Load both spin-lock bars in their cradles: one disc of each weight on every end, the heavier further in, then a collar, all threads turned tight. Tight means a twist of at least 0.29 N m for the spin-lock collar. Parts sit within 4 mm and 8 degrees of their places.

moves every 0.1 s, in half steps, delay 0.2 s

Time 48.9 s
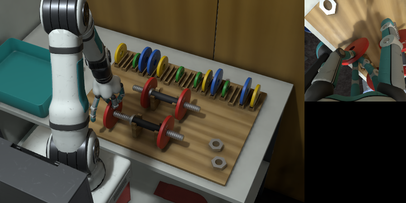C547 R452803536507599515589500455008t500488645i594470644m506509646r494509646l411471645e443657470

R534492481
R543494476
R548494472
R547492474m491478484r510478484
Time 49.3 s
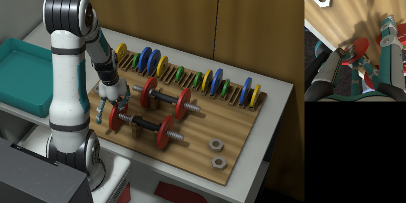C547 R458803533507599515590500455008t500488645i594470644m506509646r494509646l411471645e445656468

R539492480
R528492484
R514492489
hold
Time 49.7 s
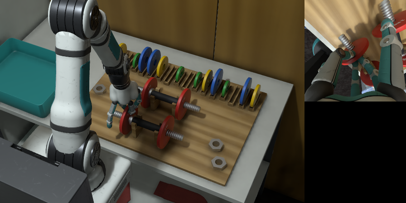C547 R468803528507599515590500455008t500488646i594470644m506509646r494509646l411471645e449656466

hold
hold
R501500498t500521486m492484489r508484489
Rt500507496m498494497r503494497
